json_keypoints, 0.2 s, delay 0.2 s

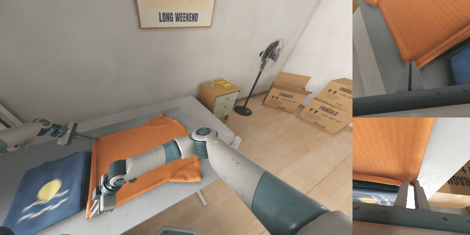R 227 370 28, -34 53 -78, -86 -51 3, 16. L 593 618 31, 40 -42 -81, -91 -16 -37, 3. Base. Camera 139 13 660, 76 7 -65, 9 -100 0
{"right": {"points": [267.8, 307.1, 121.1, 242.3, 379.6, 27.1, 211.7, 361.4, 28.1]}, "left": {"points": [544.4, 668.9, 128.6, 582.3, 616.6, 26.8, 603.6, 620.4, 35.4]}, "base": [0.0, 0.0, 0.000]}

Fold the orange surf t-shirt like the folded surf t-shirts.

{"right": {"points": [253.5, 321.9, 134.4, 222.3, 401.9, 48.1, 188.0, 380.2, 49.9]}, "left": {"points": [544.4, 668.7, 128.6, 582.8, 616.7, 26.9, 603.4, 620.4, 35.3]}, "base": [0.0, 0.1, 0.000]}
